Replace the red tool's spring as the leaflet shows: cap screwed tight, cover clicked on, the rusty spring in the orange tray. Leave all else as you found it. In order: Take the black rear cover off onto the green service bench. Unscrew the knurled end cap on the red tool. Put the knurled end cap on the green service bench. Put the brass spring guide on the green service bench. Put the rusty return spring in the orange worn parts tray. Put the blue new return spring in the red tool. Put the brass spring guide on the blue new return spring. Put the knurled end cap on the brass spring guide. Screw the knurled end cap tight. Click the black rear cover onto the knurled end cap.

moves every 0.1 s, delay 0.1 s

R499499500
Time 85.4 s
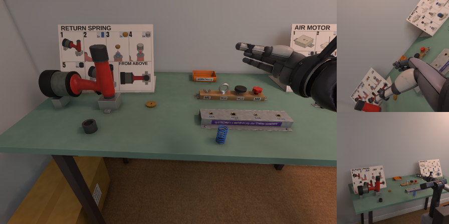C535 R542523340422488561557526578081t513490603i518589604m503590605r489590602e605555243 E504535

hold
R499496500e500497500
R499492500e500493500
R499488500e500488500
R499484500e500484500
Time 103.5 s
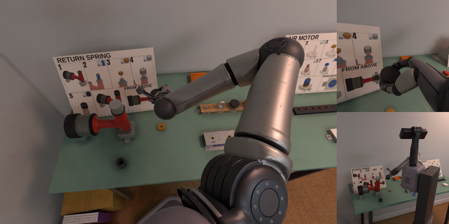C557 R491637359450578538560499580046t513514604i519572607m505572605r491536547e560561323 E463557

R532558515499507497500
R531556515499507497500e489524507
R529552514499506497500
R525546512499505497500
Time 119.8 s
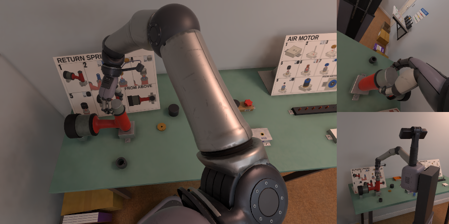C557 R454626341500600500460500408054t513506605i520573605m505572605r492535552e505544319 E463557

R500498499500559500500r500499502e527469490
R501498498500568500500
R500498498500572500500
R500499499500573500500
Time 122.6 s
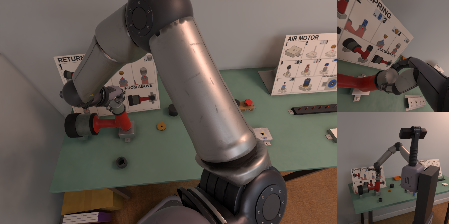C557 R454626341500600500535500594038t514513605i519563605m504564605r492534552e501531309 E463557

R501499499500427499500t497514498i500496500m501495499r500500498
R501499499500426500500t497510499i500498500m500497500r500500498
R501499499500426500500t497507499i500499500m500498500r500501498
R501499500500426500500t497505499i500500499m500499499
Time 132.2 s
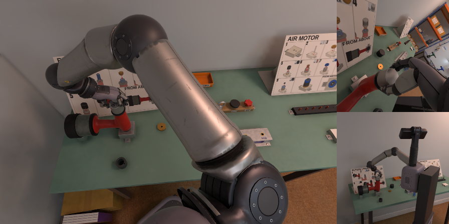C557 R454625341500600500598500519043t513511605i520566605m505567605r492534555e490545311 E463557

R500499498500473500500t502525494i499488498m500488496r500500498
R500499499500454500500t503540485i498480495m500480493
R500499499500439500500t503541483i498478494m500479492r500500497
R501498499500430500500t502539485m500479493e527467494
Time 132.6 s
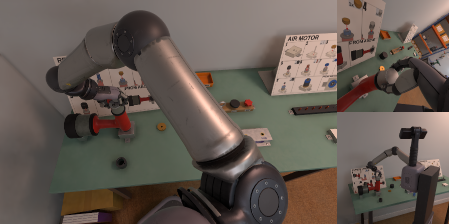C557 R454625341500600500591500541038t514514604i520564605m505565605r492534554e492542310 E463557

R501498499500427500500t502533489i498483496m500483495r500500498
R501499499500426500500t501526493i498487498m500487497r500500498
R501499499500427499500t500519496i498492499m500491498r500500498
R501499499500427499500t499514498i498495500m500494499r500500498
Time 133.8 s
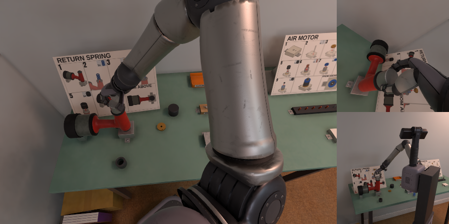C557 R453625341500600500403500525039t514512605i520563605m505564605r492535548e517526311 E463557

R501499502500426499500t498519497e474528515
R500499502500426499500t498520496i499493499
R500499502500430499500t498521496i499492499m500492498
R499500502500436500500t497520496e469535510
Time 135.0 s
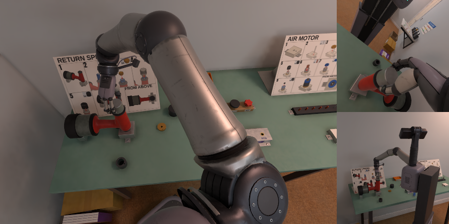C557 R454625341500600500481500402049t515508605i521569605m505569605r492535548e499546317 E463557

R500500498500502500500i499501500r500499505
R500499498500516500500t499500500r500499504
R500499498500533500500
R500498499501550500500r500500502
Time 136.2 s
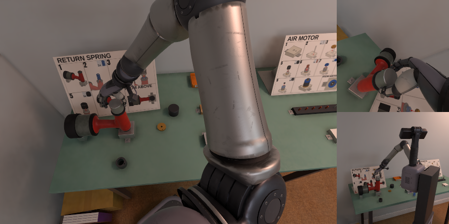C557 R453625341499600500400500508054t513506605i519572605m505572605r492534555e516527311 E463557

R503499499500569499500
R502499500500569499500
R501499500501569499500
R500499499502570499500
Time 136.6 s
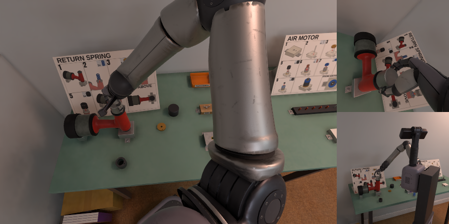C557 R453625341500600499436501577054t513506605i519572605m505572605r492534555e521529314 E463557

R500499499502570499500
R500499499502570499500
R500499499501569500500
R499499498501569500500
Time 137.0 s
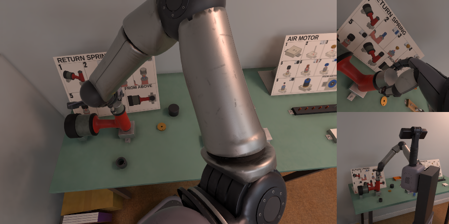C557 R454625341500600500510500599054t513506605i519572605m505572605r492534555e507530311 E463557

R499500498500568500500t500504500i500496500m500496500
R499500497500563499500m500495500
R499500497500555499500t500504500i500496500m500495500
R499499498500536499500t500504500i500495500m500495500
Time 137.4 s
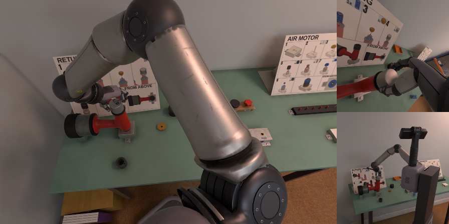C557 R454625341500600501577500564048t513509605i519570605m505569605r492534555e496538311 E463557

R500499498500517500500t500504500i500495500m500496500
R500499499500498500500t500504500m500499500
R500499498500483500500t500507499i500496499m500495499
R500499499500463500500t502526494i499488498m499487496r500500498
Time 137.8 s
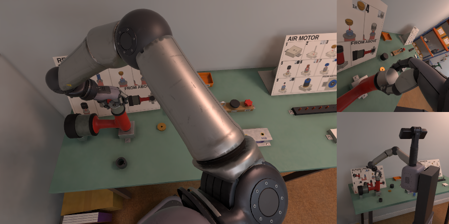C557 R454625341500600500592500539042t513511605i520565606m505566606r492534555e492542311 E463557

R500499499500446500500t503541485i498480495m499479493
R500498499500434500500t503541483i498479494m499479492r500500497
R501498499500429500500t502538486i499480495m500480493e536472500
R501498499500427500500t501532490i500484497m501484495r500500498
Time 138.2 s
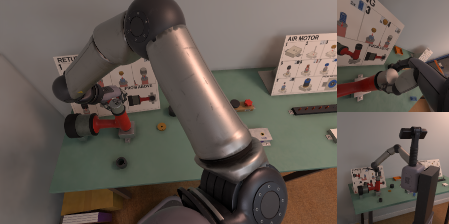C557 R454625341500600500561500579038t514514605i519564605m504564605r492534553e498536311 E463557

R501498499500426500500t500524494i500489498m501488497r500500498
R501499499500426500500t499518496i499493499m500492498r500500498
R501499499500426499500t499514498i499495500m500494499r500500498
R501499499500426499500t498511498i499497499m500496499r500500498
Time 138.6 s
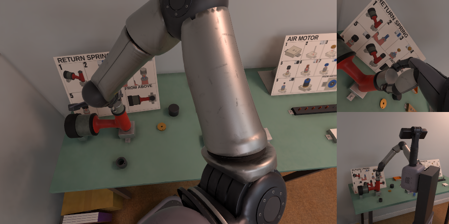C557 R453625341500600500483500599039t514512605i520563605m505564605r492534551e512529313 E463557

R501500499500426500500t498508499i500498500m500497500r500501498
R501500500500428501500t497507499
R500499501500429501500t497509499m500496499r500501500
R500498501501429501500t498514498i499494499m500493498
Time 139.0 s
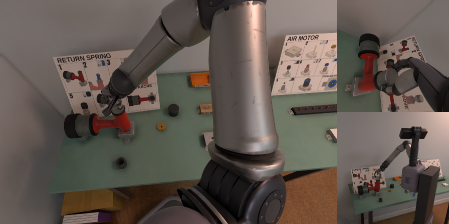C557 R453625340501600500416501554040t514512604i520564606m505565606r492535548e522527313 E463557

R500498501500428500500t498520496i499491498m500491497r500501500
R501499502500427499500t499522496m500491498r500501499e470523509
R501499502500427499500m500492498
R500499502500431499500t498521496
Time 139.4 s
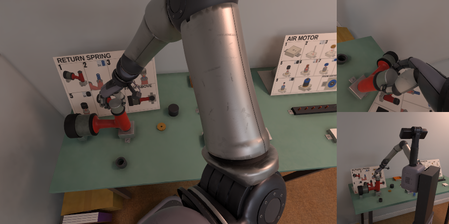C557 R453625340499600500403499476039t514512605i520563605m505563605r492536548e511529312 E463557

R500499502500438499500t498516497i499494499m500493498r500500499
R499499502500450499500t499506500i500497500m500497500r500500499e476528508
R499499502500462500500t500499500i500501500m500501500r500500501
R498499501500477500500t500497500i500501500m500501500r500500501
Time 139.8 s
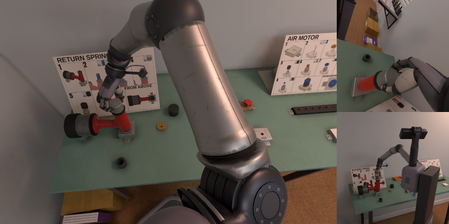C557 R454625340500600500443500418040t515513605i520564605m505565606r492536547e503539316 E463557

R499499501t499496500i500502500m500502500
Rt499496500i500503500m500503500
Rt499496500i499506500m500507500r500499503
Rt499498500i499506500m500505500r500498505
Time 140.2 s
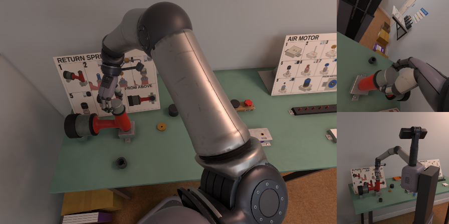C557 R454625341500600500461500408047t515509605i521568606m505568606r492536548e501542316 E463557

Rt499499500i500503500r500498505
R499499499501507500500t499500500r500499504
R499499498501522500500t499500500
R500499498501539500500r500500502
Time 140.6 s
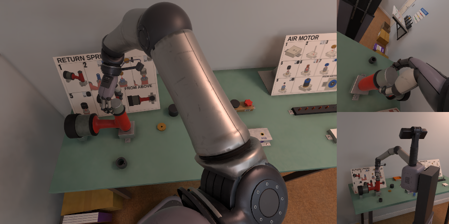C557 R454625341500600500460500408054t514506605i520573606m505572606r492534554e501542316 E463557

R500499498500554500500e522470490
R500499499500563501500
R500499499500568500500
R501498499500569500500e524470484
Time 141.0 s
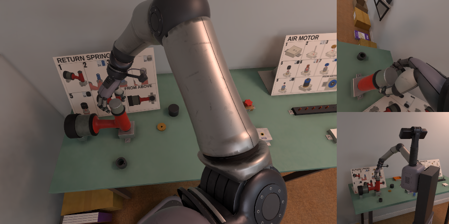C557 R453625341500600500419500441054t513506605i520573606m505572606r492534555e507534314 E463557

R501499499500569500500
R501499499501569500500
R502501498500568499500
R503500498500567499500e537515521
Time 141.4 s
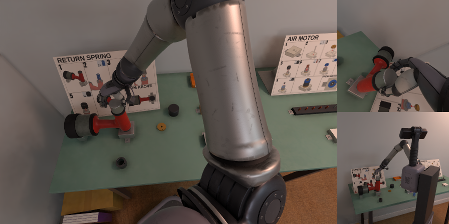C557 R453625341499600500401499516054t513506605i520573606m505572606r492534556e515526310 E463557

R503499499500567499500
R501497501501568500500
R500497501502569500500
R499498499502569499500
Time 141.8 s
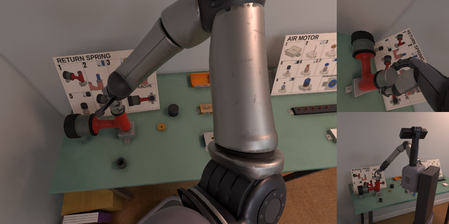C557 R453625341500600499440501580054t513506605i520573606m505572606r492534556e522530314 E463557

R500499499502569499500
R500500499501570499500
R500500499501570499500
R499500498501569500500
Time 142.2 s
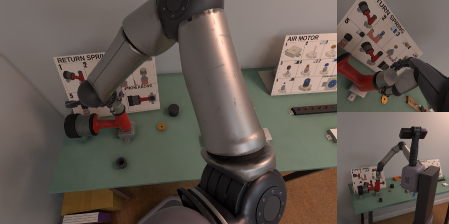C557 R454625341500600500515500599054t513506605i520573606m505572606r492534556e507531312 E463557

R499500498501569500500
R499499497500566500500t500504500i500496500m500495500
R499499498500561499500
R500499498500549499500t500504500i500496500m500495500
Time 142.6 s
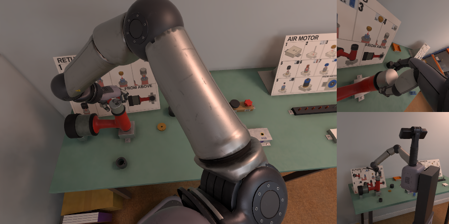C557 R454625341500600501581500558052t513507605i520572606m505572606r492534556e496539311 E463557

R500500498500531499500t500504500i500495500m500495500
R500499498500511500500t500504500i500495500
R500498498500494500500t500504500m500499500
R500498498500477500500t500504500m500496499
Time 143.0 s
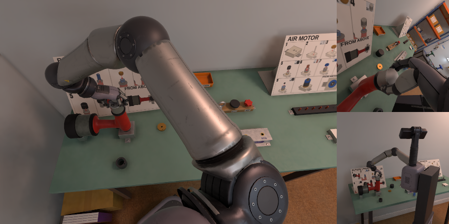C557 R454625341501600500598499519042t513512605i520566606m506567606r492534556e491545312 E463557

R500498499500458500500t501523495i499489498m499487496r500500498
R500498499500442500500t503538486i498481495m499480492
R500498499500433500500t503539485i498480495m499479493r500500497
R500498499500430500500t501533488i498484496m500483494e533470498
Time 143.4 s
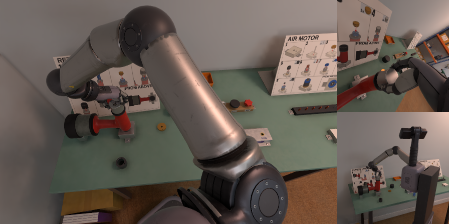C557 R454625341500600500584499555038t514514605i520564605m505565605r492534554e495540312 E463557

R501498499500429500500t500526492i498488497m501486496r500500498
R501498499500428500500t499519496i499492499m501491498r500500498
R501498499500428499500t498513498i499496500m501494499r500500498
R501498499500427499500t497509499i500498500m500497499r500500498
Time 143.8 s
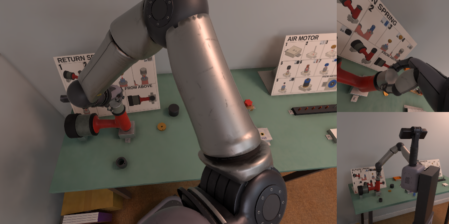C557 R454625341500600501519499598038t514513604i520563605m505564605r492534552e506532312 E463557

R501498499500428500500t497507499i500499499m500498499r500500498
R501499499499430500500t497505500i500501500m500499500r500501498
R502499499500435500500t497507499i500499500
R501499500500443500500t497514498i499496500m500495499
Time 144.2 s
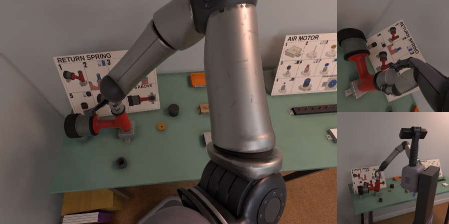C557 R453625341501600500442501581041t514511605i520564605m505565605r492534549e522530315 E463557

R501498501500455501500t498522495i499490498m500489497r500501500
R500496501500469501500t500526494i498487498m500486496r500501499
R500496502500482501500t501524494i499488498
R500497501500492500500i499488498m500485496
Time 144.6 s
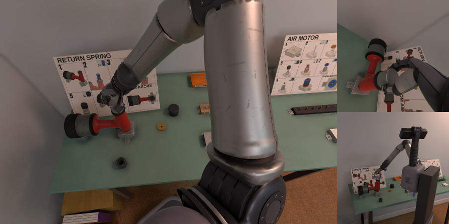C557 R454624340500600500407500538039t511514604i520564605m505566605r492535548e519525310 E463557

Rt502521495i499490498m500488497
R500499500t501517497i499492499m500490498
Rt501513498i499494499m500491498r500501499
Rt501509499i499496500m500493499
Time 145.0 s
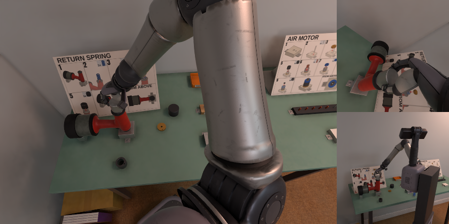C557 R454624341500600500405500531039t512513604i521564605m506565606r492536548e516524308 E463557

R500493500t501507499m500494499
R500484499i499497500r500500501
R499477499501500500500t500509499i499496499r500499501
R499474498t500512498i499495499m499493498e486483471
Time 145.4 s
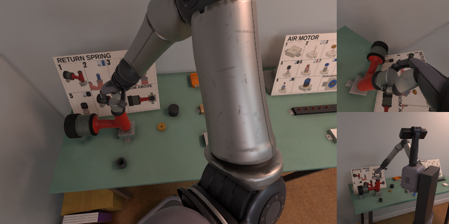C557 R454622341500600500405500531040t513512604i520564606m506565606r492537547e515522306 E463557

R500479498t501516498i499493499m499491498
R500487499t501519497i499492499m500490497
Rt502520496i499491498m500489497r500501499
Rt501518497i499492499
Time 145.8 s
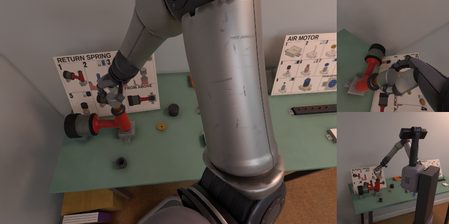C557 R454615341500600501405500531039t512513604i520564605m505565606r492536548e511518299 E463557

Rt501516498i499493499m500491498
Rt501515498i499494499
R502496497500502500500t501513498i499495499m500492498
R510488495500506500500t501512498m500493498
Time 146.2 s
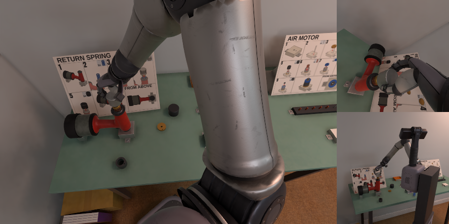C557 R454615341500600500405500531039t512512605i520564605m505565606r492537547e511517298 E463557

R520481492500511500500t501511498
R529477488500516500500t501512498
R533482487500521500500t501516497i499494499m500492498
R532495487500523500500t502520497i499492499m500490498
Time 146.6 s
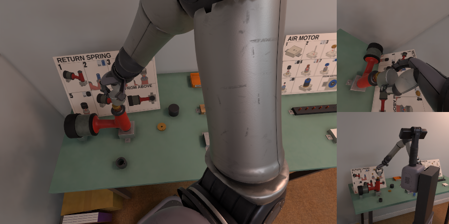C557 R459610339500600500409500541040t512512604i520563605m505565606r492537547e515513293 E463557

R528510489500524500500t502521496
R523522490499524499500t502520496
R519531493500524499500t501517497
R514539495501524498500t501514498i499493499m500491498
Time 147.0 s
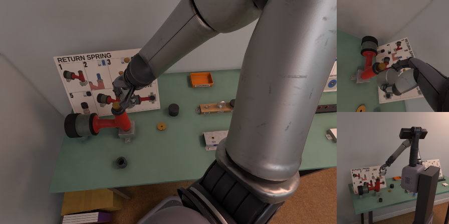C557 R469612336500600500423500564039t513513604i520564605m506565606r492537547e533514298 E463557

R509546495501524499500t500512498i499494499m500492498
R506554495501524500500t500511499i499495499m500493498e489548546
R505561496501524500500t500510499e478552544
R505566497501524500500
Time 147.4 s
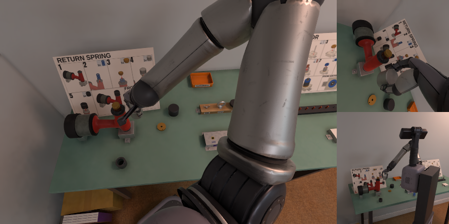C557 R473626334502600500443501582039t513512605i520564605m506565606r492537547e538528314 E463557

R505568498501523500500t501514498i500495499m500493498
R504568496501523500500t501518497i499493499m500491498
R504565496501522500500t501519497
R504560496501520499500i499493499
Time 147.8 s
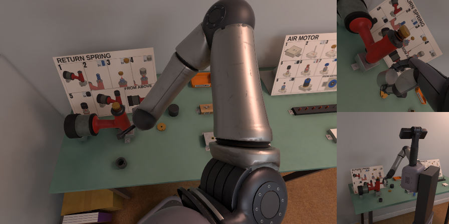C557 R474649333502600500467501594039t513512605i520563605m506565606r492537547e527546325 E463557

R503551497501516499500t501516497e474548508
R502539497501511500500t501515498i499494499m499491498
R501529497t501513498m499492498
R500522498500503500500
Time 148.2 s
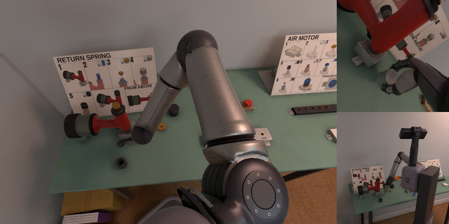C557 R476667332503600500486500599039t513513605i520564605m505565606r492537547e517562329 E463557

R500517498t500512498i500495499m500493498
R499510499t500513498i500494499
R500505499t500508499i500497500m500495499
Rt500502500i499500500m500499500
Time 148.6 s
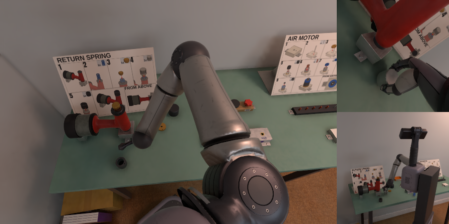C557 R476673332503600500489500599039t513512605i520564605m505565606r492537547e515568329 E463557

Rt500499500i499501500m500501500
Rt500498500i500503500m500503500
Rt500497500i500504500m500504500
Rt500494500i500506500m500507500r500499501
Rt500494500i500507500m500507500r500499504
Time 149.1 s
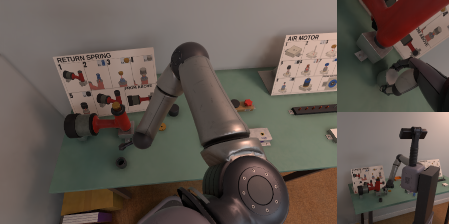C557 R476674332503600500489500599045t513510605i520567605m505568606r492537547e515568329 E463557

R499499499r500499504
Rt500498500r500499504
Rr500499504
Rr500499504
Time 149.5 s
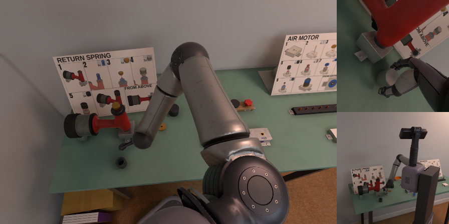C557 R476674332503600500489500599057t513504605i520573605m505574606r492535551e514568329 E463557

Rr500499503
hold
Rt500501500
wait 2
R500490499t500498500i500503500m500502500
